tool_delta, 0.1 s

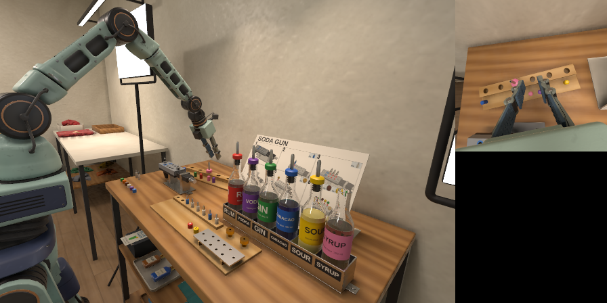R -62 275 1054, 31 87 39, 78 0 -63, 34. Base. Camera 422, 0 24 97, 100 -1 0

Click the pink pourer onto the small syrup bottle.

R509457525503501496500 B500500500
